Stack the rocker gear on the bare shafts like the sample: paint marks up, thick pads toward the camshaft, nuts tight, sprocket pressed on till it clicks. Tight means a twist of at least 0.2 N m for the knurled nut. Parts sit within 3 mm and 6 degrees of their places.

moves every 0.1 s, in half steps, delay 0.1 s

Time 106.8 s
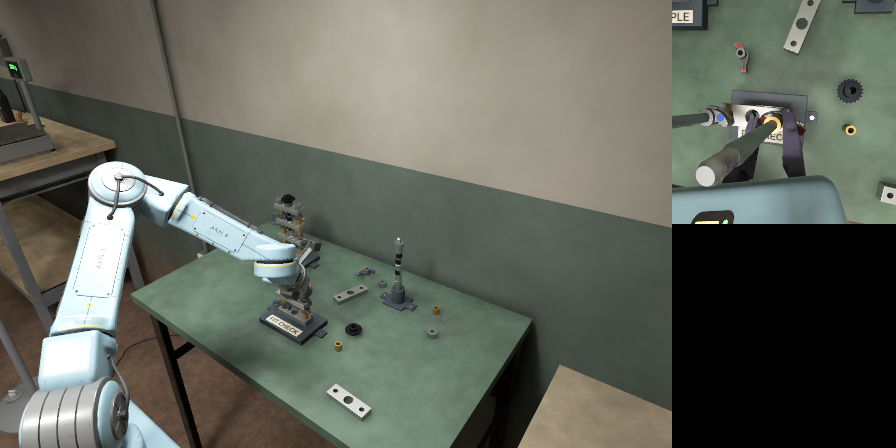C528 R474665472523582553591500459025e390583448

R495472478e491480487
R501464452500492500500e509466480
R511464434500486500500
R509478453500490500500
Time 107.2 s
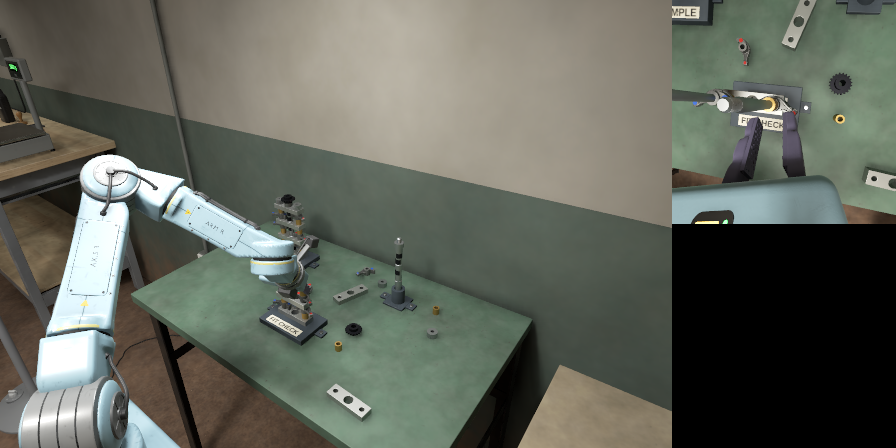C528 R474658463521582554593500464025e392577444

R503492484
hold
hold
hold
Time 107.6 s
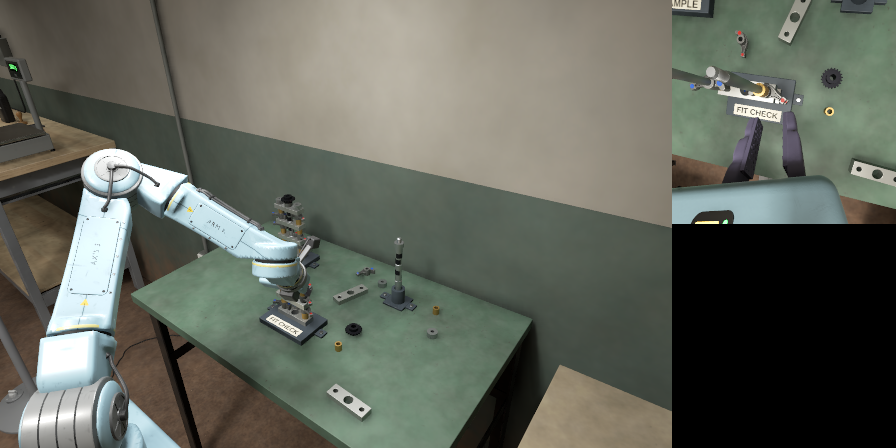C528 R474657461520582554594500465025e393576443

hold
R524514463498476499522
R546526425498454499500
R559530413500444500500
R551528420500442500500e639524490
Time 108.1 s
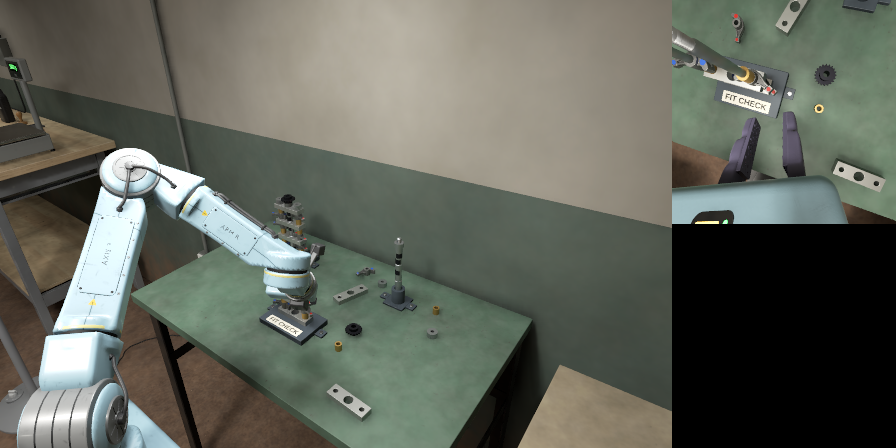C528 R481661451508582556599500486039e414576442

R547530423500442500500e630534486
R546530425500442500500e619538481
R547530423500442500500
R548530421498444499500
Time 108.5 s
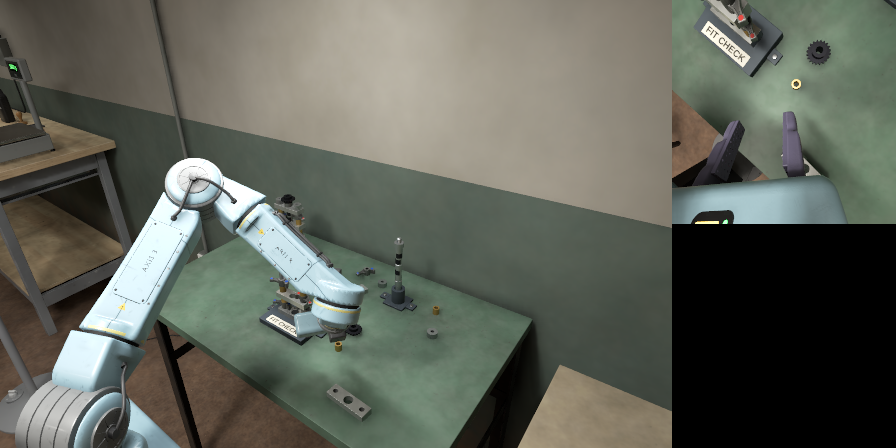C528 R491667434483582555595500530047e440585438

R550534417498446499500
R552536418500448500500
R547540429499458502500e579562473
R535544444498472499500
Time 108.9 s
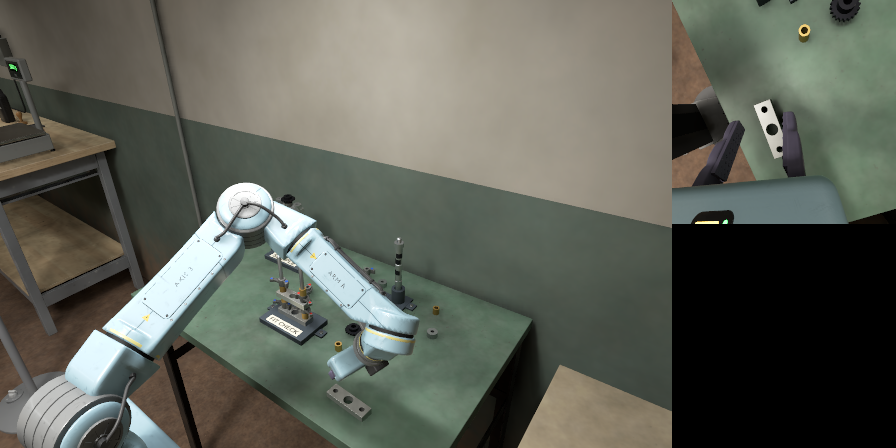C528 R501675416462582544576500565047e460597431

R522540468498486499500
R511530485500496500500
R503518495
R501508498
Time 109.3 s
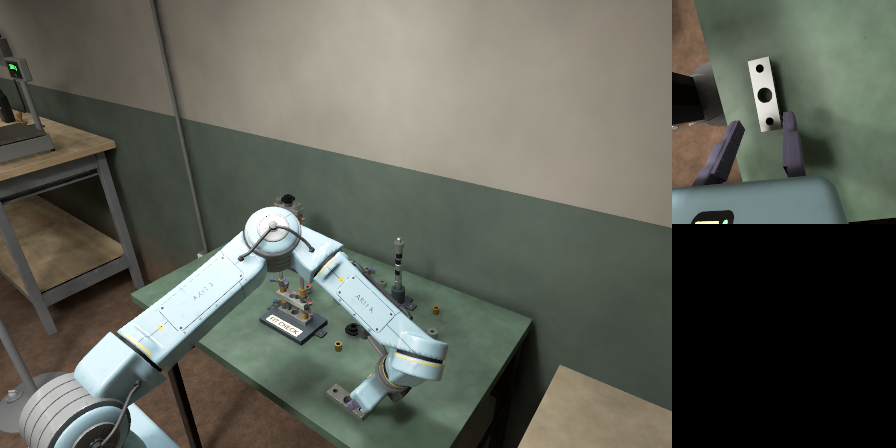C528 R506682410458582539569500573047e466603430

hold
hold
hold
R495512497500500500494
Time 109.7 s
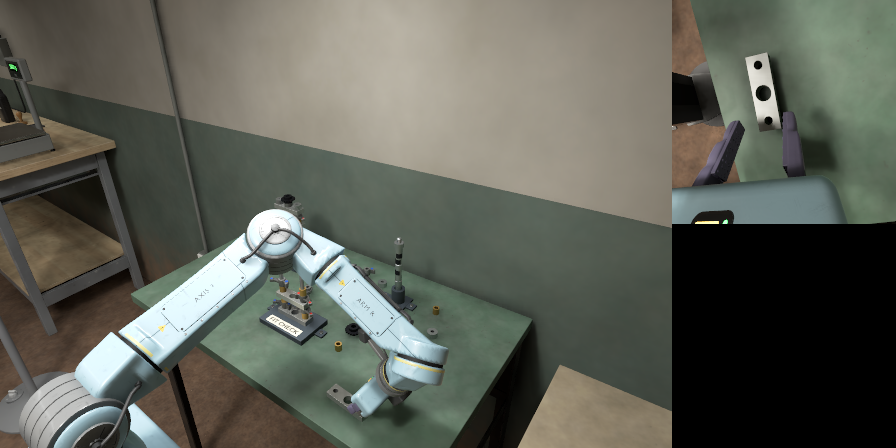C528 R506683410458582540569500572047e466604430

R490524493
R492530494
R496528498
R500522500
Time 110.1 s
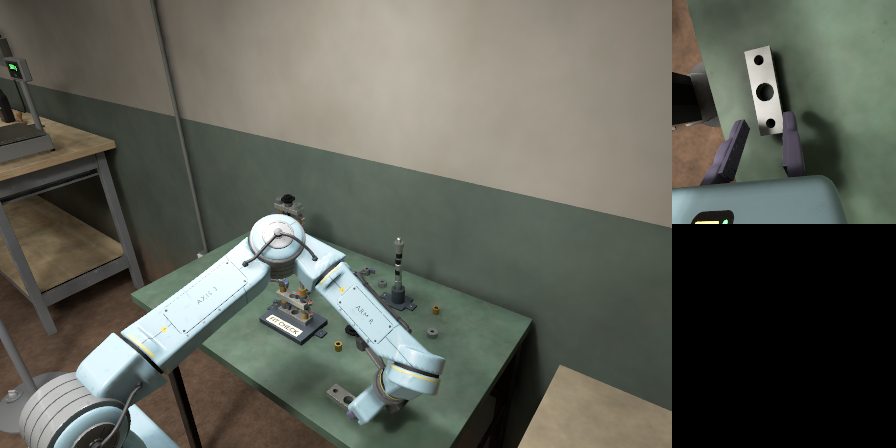C528 R504688409458582540569500572041e467608431

R500516500
hold
R500502500
hold
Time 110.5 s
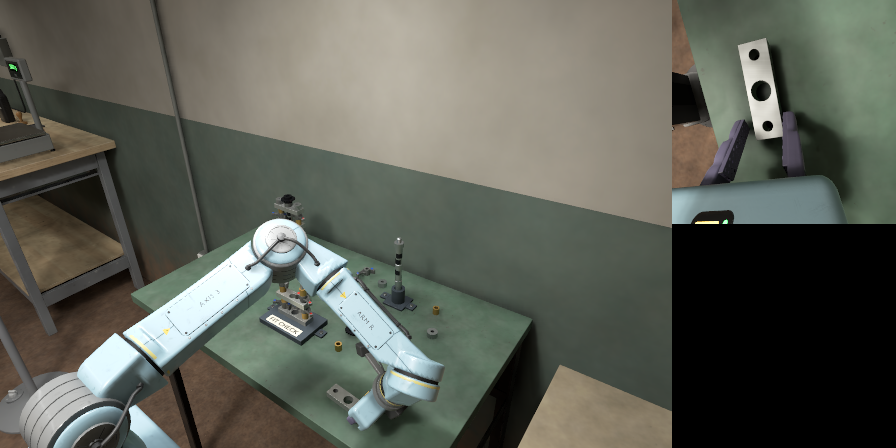C528 R504691409458582540569500572041e467609431

hold
R500500500500500500460
hold
hold
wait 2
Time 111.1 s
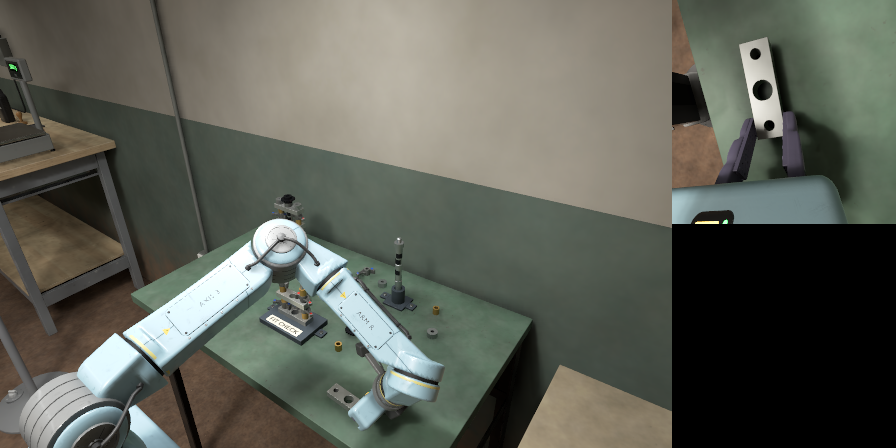C528 R504691409458582540569500572030e467609431

hold
R500488500
R499468502
R491448514
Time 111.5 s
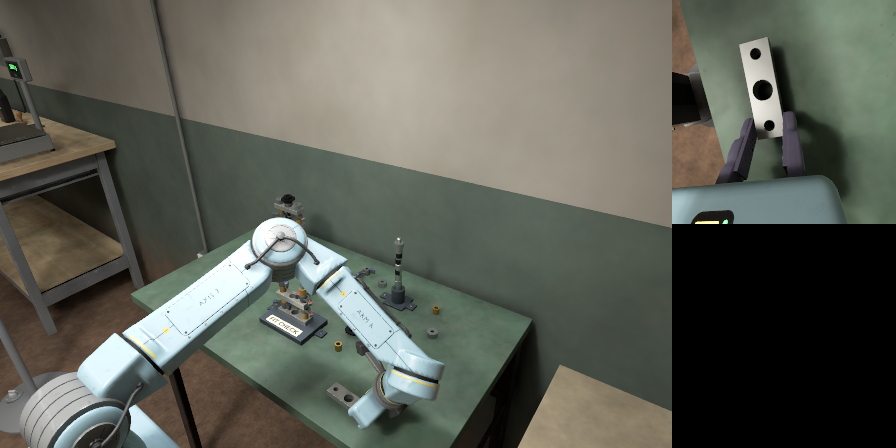C528 R504688409458582540569500572030e467607430

R480432537500498500500e457448517
R468424558e438438524
R462426573500498500500e429438524
R459430578500496500500
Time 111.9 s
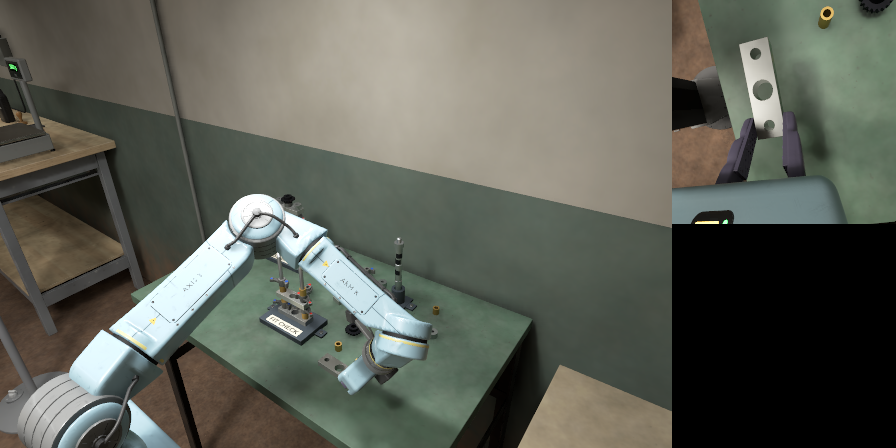C528 R498672420459582539568500573030e454594435

R455430583
R455432583502496501500
R456434583
R456434583501496503500e433454502
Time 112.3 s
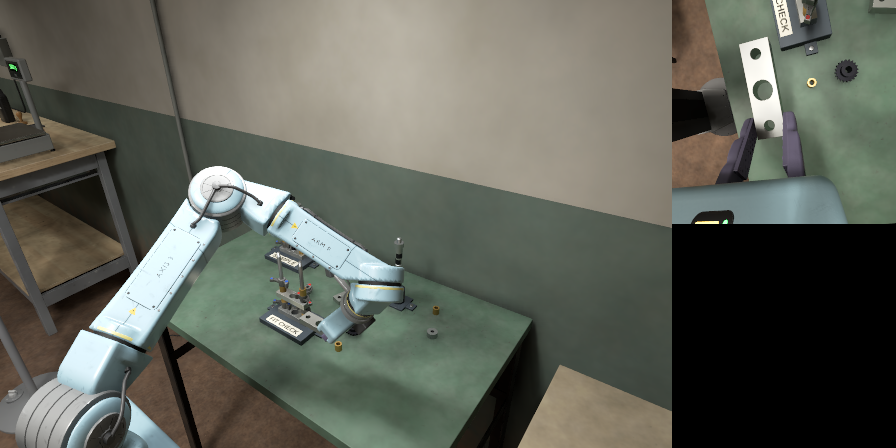C528 R489657439457582538566500575030e438581437

R455434581e436460499
R455434581500496500500e441460494
R455436581e447462491
R459444578502498501500e455470492
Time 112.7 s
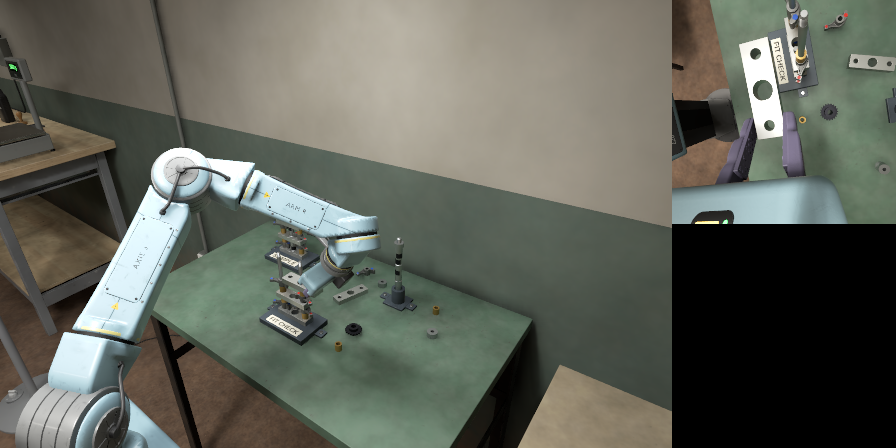C528 R479643457456582536564501577030e425573436

R466460568502498501500
R474480550
R483502532
R492512516
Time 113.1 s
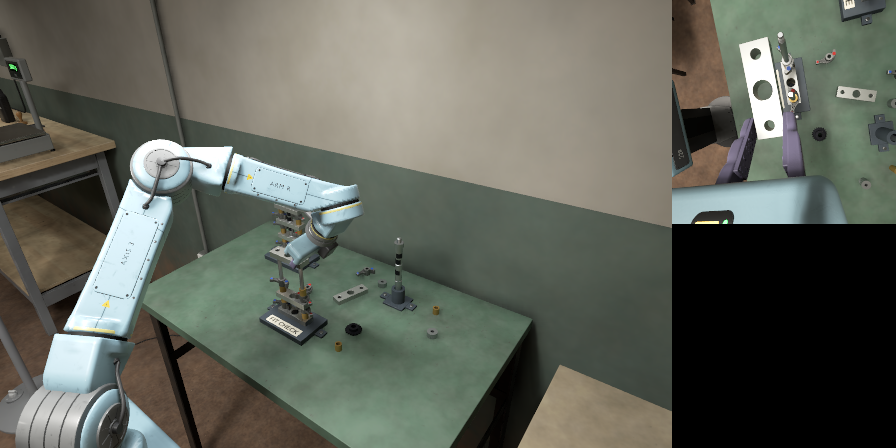C528 R473638468456582536564500577030e419571436

R497510507
hold
hold
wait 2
R499500502
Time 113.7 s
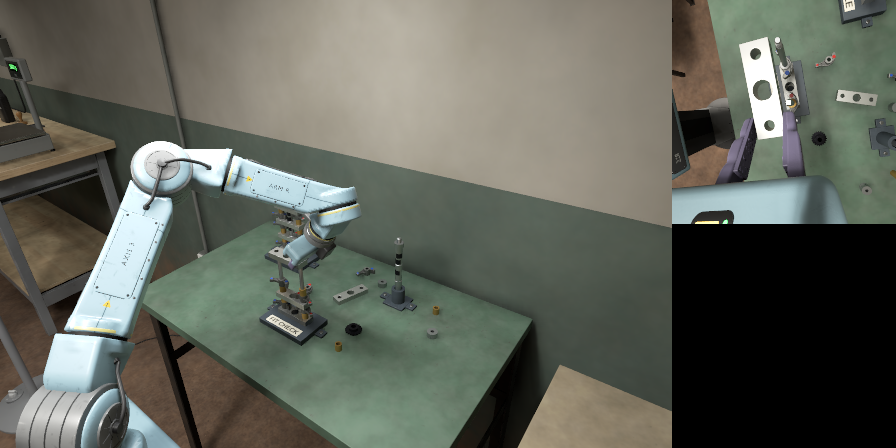C528 R473640469456582536564500577030e419571437

R499500506
R499500511
R501500512
R499500511
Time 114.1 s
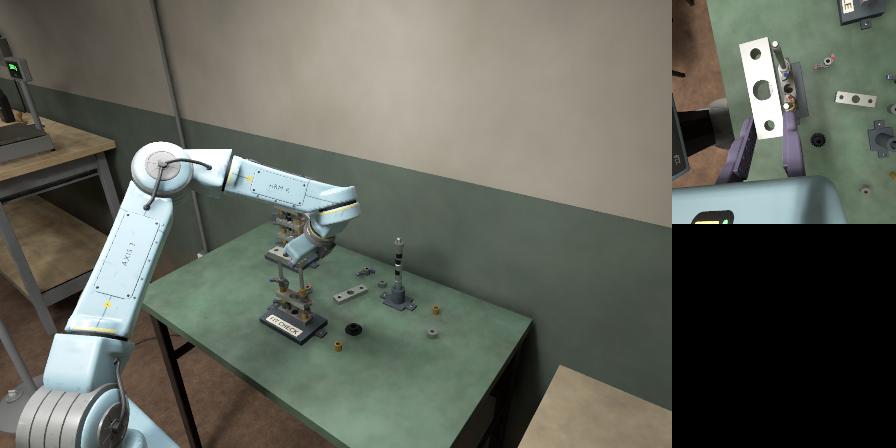C528 R473640471456582536564500577030e419572438

R499500511
R499498513
R499500511
R499500511
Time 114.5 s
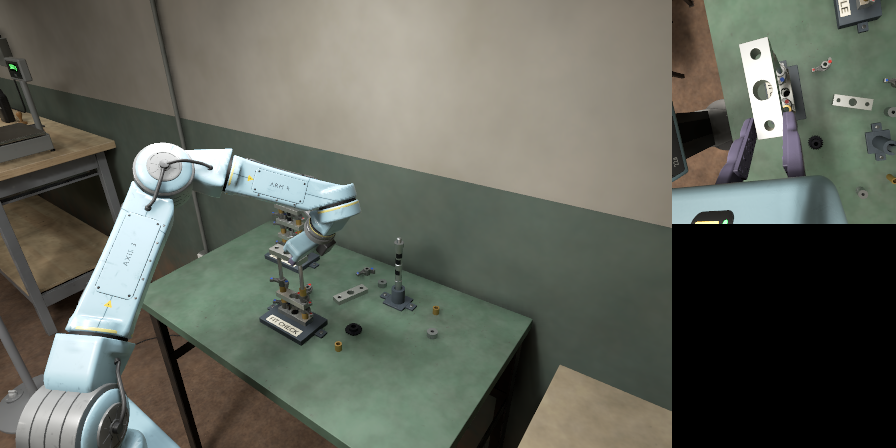C528 R473640473456582536564500577030e419572438

R499500511
R499500511
R499502511
R498506508
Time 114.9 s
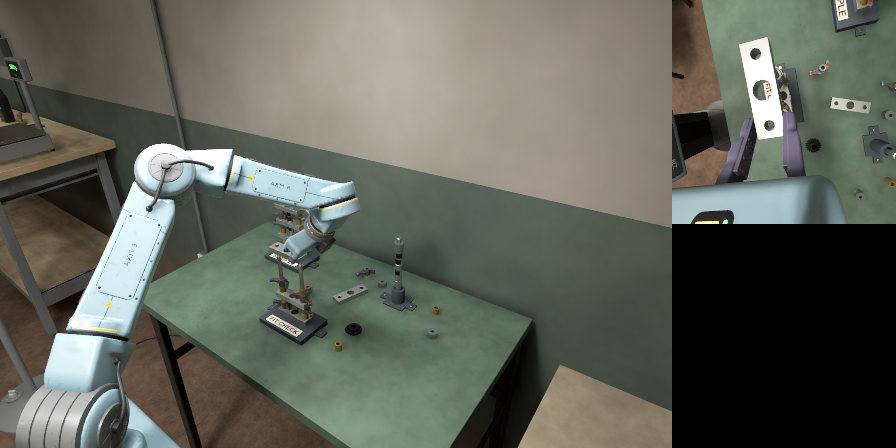C528 R473640476456582536564500577030e419573438

R500508504
R500510500
R500510500
R500510500
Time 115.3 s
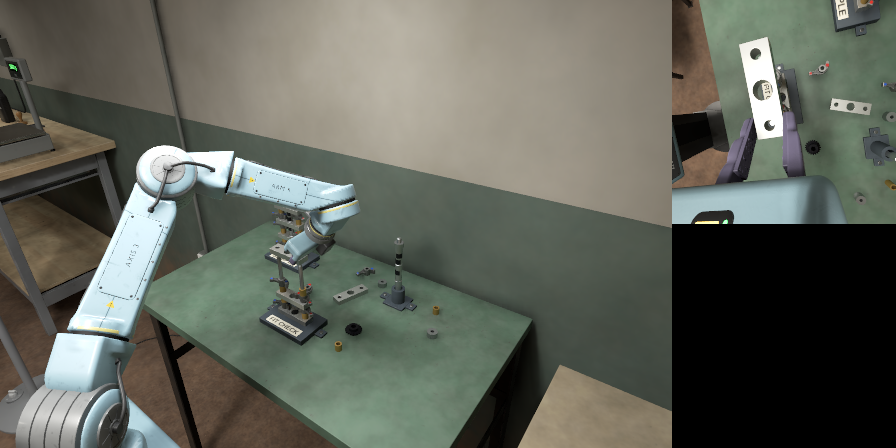C528 R472642476456582536564500577030e419574439

R500510500
R500512500
R500512500
R500510500
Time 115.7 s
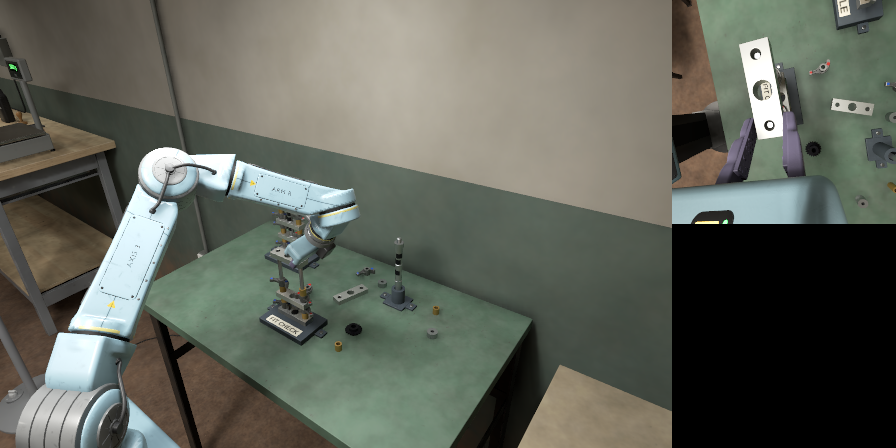C528 R472645476456582536564500577030e420576440

R500510500
R500508500
R500504500
hold
